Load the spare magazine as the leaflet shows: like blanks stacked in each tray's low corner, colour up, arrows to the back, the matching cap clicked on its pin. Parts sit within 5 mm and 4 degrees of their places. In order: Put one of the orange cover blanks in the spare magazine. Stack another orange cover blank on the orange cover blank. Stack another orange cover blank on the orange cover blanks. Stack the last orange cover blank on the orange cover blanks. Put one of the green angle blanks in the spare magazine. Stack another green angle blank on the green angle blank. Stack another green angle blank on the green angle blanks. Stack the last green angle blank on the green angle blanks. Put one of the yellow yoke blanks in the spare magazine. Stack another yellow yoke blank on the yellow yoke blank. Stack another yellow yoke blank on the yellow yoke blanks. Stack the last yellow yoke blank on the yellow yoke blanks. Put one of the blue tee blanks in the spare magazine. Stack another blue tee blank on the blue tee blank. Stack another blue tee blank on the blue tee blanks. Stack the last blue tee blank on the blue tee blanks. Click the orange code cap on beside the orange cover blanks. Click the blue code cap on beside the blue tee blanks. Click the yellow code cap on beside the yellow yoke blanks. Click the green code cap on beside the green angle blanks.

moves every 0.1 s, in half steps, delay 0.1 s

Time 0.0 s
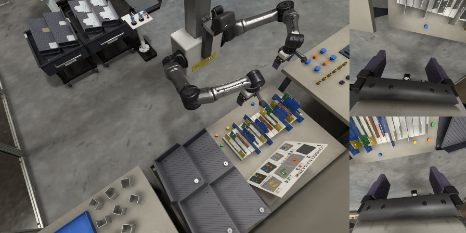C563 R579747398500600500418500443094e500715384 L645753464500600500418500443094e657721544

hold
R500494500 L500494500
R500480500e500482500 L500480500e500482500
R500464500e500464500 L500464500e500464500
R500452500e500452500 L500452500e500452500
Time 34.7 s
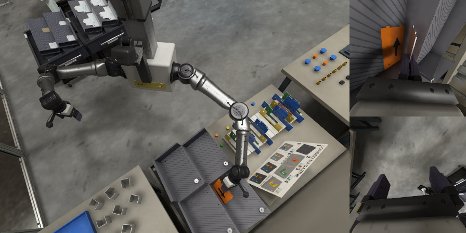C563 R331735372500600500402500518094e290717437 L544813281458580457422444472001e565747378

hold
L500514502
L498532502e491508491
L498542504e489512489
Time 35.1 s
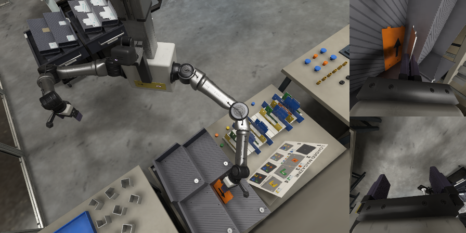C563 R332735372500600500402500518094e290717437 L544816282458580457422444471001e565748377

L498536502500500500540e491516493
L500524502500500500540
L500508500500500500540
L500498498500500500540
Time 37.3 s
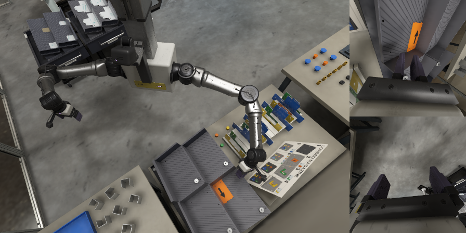C563 R332735372500600500402500518094e290718437 L570797304465584459419451467017e582738402

L564494593505496492500
L566498595505496492500
L566498595505496492500
L566496595505496492500
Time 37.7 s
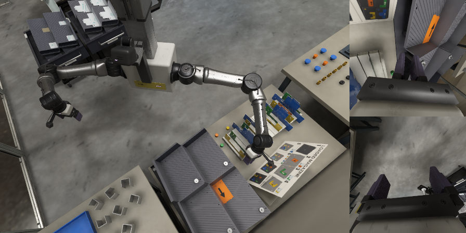C563 R332735372500600500402500518094e290718437 L584796323472588460418457463017e587735420

Re500498500 L564496595505496492500e511496585
L564496595505496492500
L564498595505496492500
L566498595505496492500
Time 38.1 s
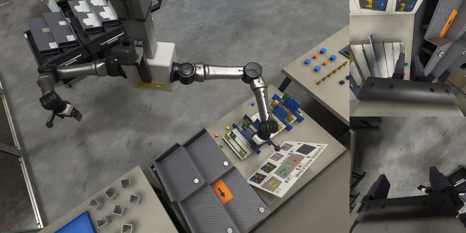C563 R332735372500600500402500518094e290717437 L595795341478590462417463459017e589735434

L566496595505496492500
L566496595505496492500
L566496595505496490500e492498571
L564496595505496490500e490500567
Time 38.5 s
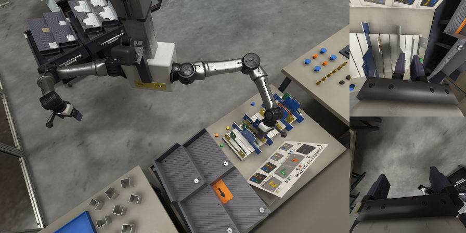C563 R332735372500600500402500518094e290717437 L610794363486593465415471456017e588732453

L564498595505496492500e487496563
L566498595505496492500
L566496595505496492500
L566496595505496492500
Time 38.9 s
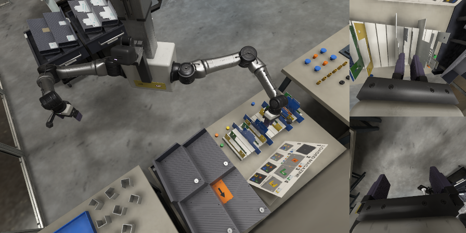C563 R332735372500600500402500518094e290717437 L622794380492594468415476453017e586732462

L566496595505496492500
L564496595503496492500
L564496595503496490500
L564496595505496490500
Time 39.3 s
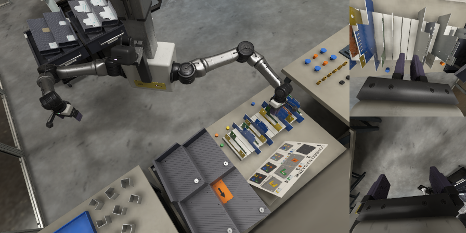C563 R332735372500600500402500518094e290717437 L637793402499596471415484450017e582730473

L566498595505496492500
L566502595505494492500
L566514593505494490500
L562530589505496490500
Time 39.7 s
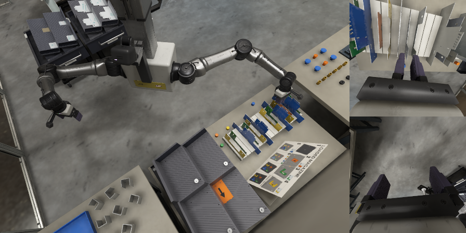C563 R332735372500600500402500518094e290717437 L651794421506596474416491446017e581732477

R500500500 L555554578503496492500
L548574562503496494500
L536592541504498496500
L524596526
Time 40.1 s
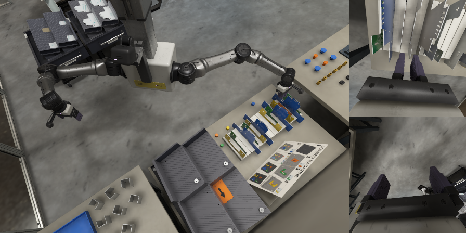C563 R332735373500600500402500518094e290717437 L660808435511597477417496444017e582742474

L513584511502500496500
L506562501
L502534498
hold
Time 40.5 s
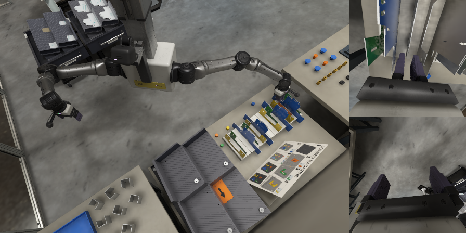C563 R332735373500600500402500518094e290717437 L662821436512597477417497444017e582750470

hold
hold
L502518496
L505536490
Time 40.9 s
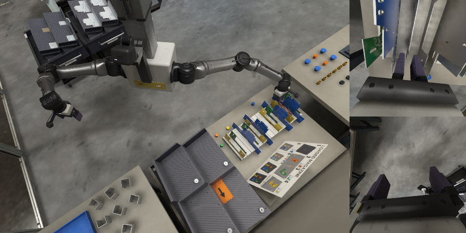C563 R332735373500600500402500518094e290717437 L662822436513597477417498444017e582751469

L505544486500498502500
L505538488500498502483
L503526494
L502512500
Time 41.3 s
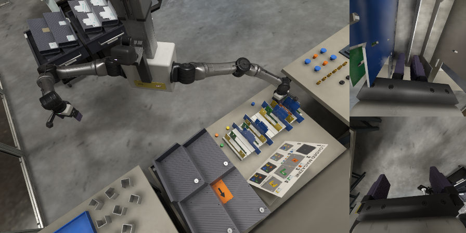C563 R332735372500600500402500518094e290717437 L663829434512597477417497444017e583756463

hold
hold
hold
hold
hold
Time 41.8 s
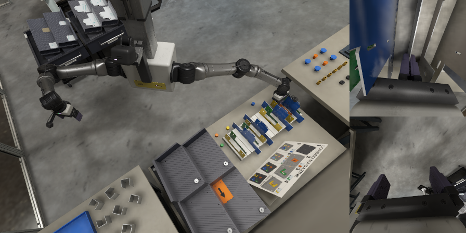C563 R332735372500600500402500518094e290717437 L663830434512597477417497444001e583758462

L498478504
L495452510
L495428512
L495412510
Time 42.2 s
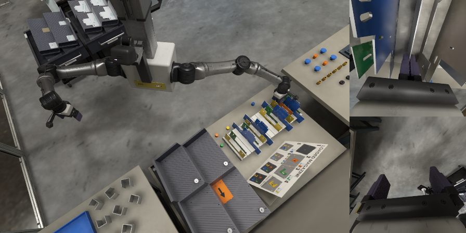C563 R332735372500600500402500518094e290717437 L663824435512597478417497444001e583754466

L498396504
L498388500e499428530
L493386489498500500500e494426527
L484390475496502500500
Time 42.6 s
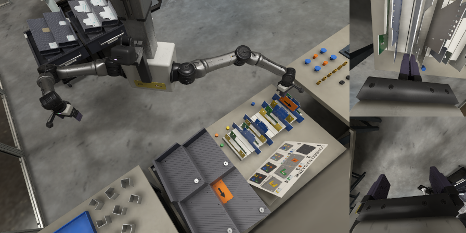C563 R332735372500600500402500518094e290717437 L662800436512597478418497443001e582737475

L466410451494504503500
L448436430495504506500
L434464411493504507500
L429484404493504507500
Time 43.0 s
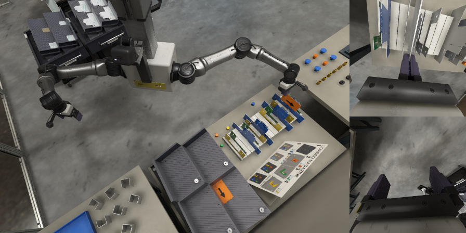C563 R332735373500600500402500518094e290717437 L654786425509596475416494445001e580729478

L427496402493504507500
L427498402493504509500
L427498404493504509500
L427498402493506507500
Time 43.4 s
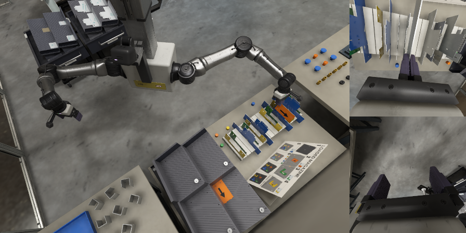C563 R332735372500600500402500518094e290717437 L639785406504595470416487448001e581726477

L427498402491506507500
L427498402491504507500
L427498404493504507500
L429498404493506507500
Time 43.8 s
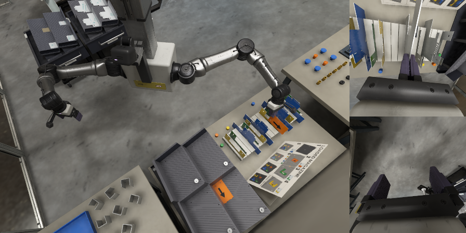C563 R332735373500600500402500518094e290717437 L624784386499594465415481452001e583726471

L429496404493506507500
L427496404493504507500
L427496404493504507500
L427498404493506507500
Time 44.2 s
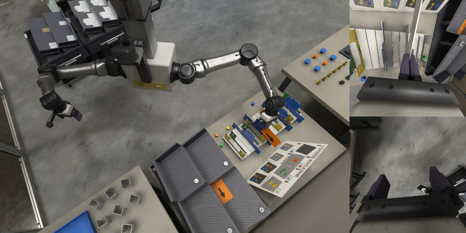C563 R332735373500600500402500518094e290717437 L608784363492592461414474456001e587726458

L429498404493506507500
L427496404493504507500
L427496404493504507500e508520425
L427496404493504507500e504520425
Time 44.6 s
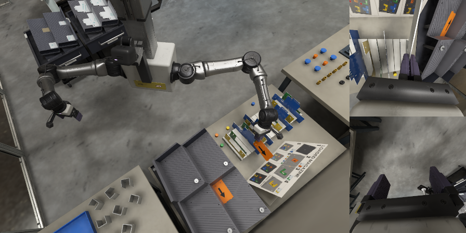C563 R332735372500600500402500518094e290717437 L593784344487589457414468460001e589729443

L429496404493504507500e501520422
L427498404493506507500
L427494404493506507500
L427498404493504507500
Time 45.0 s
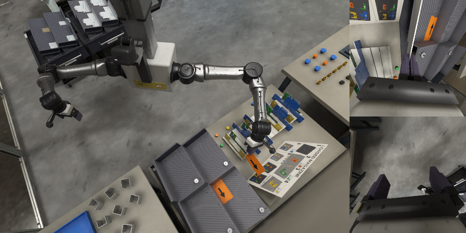C563 R332735372500600500402500518094e290717437 L578783324481586454414462465001e588733426

L429498404493504507500
L430504406493504507500
L428518410491504507500
L428536416491504507500
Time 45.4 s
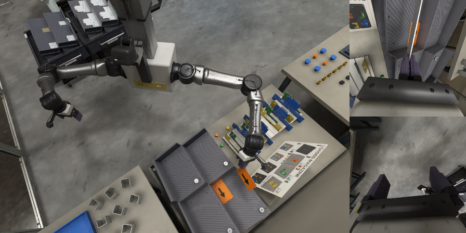C563 R332735372500600500402500518094e290717437 L566783307476584451415457469001e585735413

L434558429493506507500
L441576441493506507500
L448590454492504505500
L455594464492502505500e470532450
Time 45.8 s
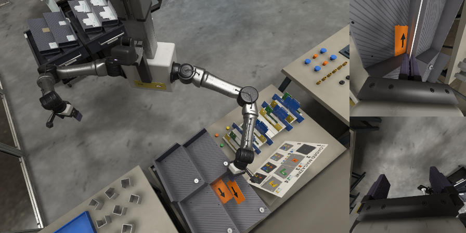C563 R332735372500600500402500518094e290717437 L552796292470580447416451474001e579741397

L466580475494502505500
L476558482496502502500
L489532491
L498512496498500500500
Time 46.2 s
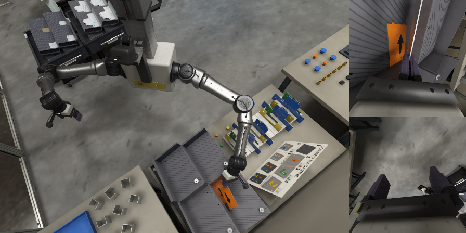C563 R332735372500600500402500518094e290717437 L545811287467577446417449477001e573748388

hold
hold
L500514502
L498530502
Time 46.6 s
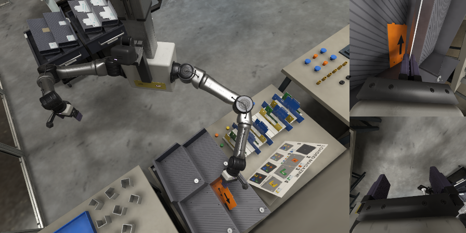C563 R332735372500600500402500518094e290717437 L545812287467577445417448477001e573748388

L496540502498502498500
L496536500498502498540
L498524500500502500540
L500508500500500500540
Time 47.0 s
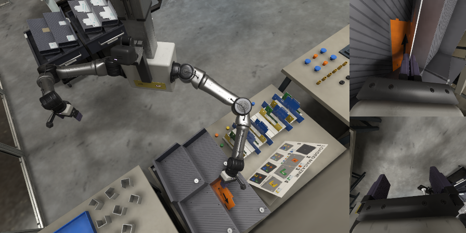C563 R332735373500600500402500518094e290717437 L544819287467577445417449478001e572751387

L502500500500500500540
L500500500500500500540
hold
hold
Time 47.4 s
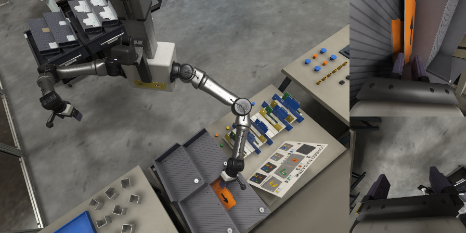C563 R332735372500600500402500518094e290717437 L545820287467577445417449478032e571752387

hold
hold
hold
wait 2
L499492484504500502500
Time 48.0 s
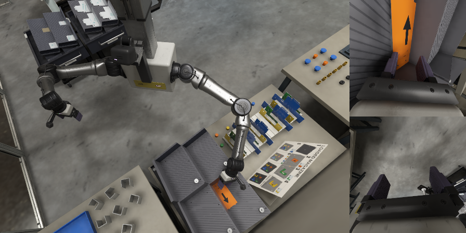C563 R332735372500600500402500518094e290717437 L545820287467577445417449478045e571752387

L499488466510500503500
L501490440517500507500
L506498429521500510500
L507508439517500509500
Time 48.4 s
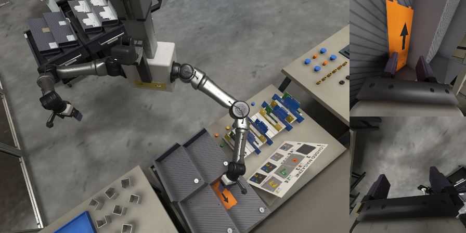C563 R332735373500600500402500518094e290717437 L545818281465580450418448475045e566754381

L509518465510500505500
L502522498
L492516521502500500500
L485512531e534488527
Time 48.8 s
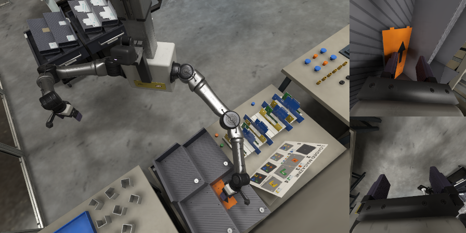C563 R331735372500600500402500518094e290717437 L546821273461582458421447471045e555758370

L481512536
L479512536
L479510534
L484490521
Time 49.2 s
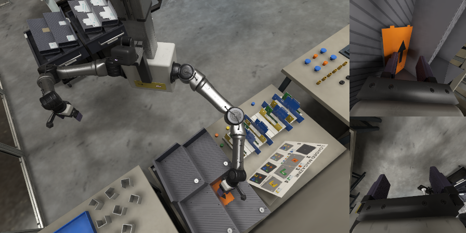C563 R332735372500600500402500518094e290717437 L542823280461582458420447471044e563756377

L489464509
L500430502
L510408505
L519396508
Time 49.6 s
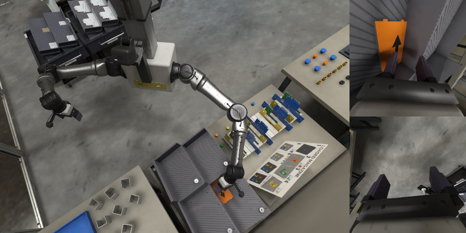C563 R331735373500600500402500518094e290717437 L540816282461582458420447471045e565752379

L519394510e526452522
L517396511
L515402511
L511420509
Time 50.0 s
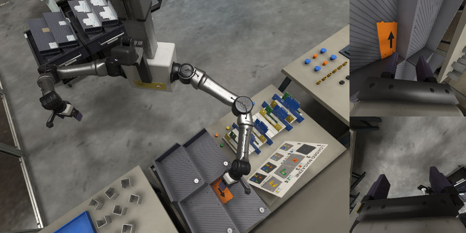C563 R332735373500600500402500518094e290718437 L543795284461582458420447471045e571743384

L509440507
L504466504
hold
hold
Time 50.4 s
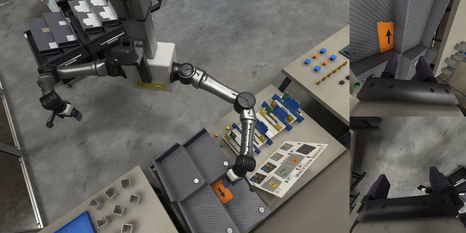C563 R332735372500600500402500518094e290717437 L545781286461582458420447471045e573739386

hold
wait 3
L498502498
hold
hold
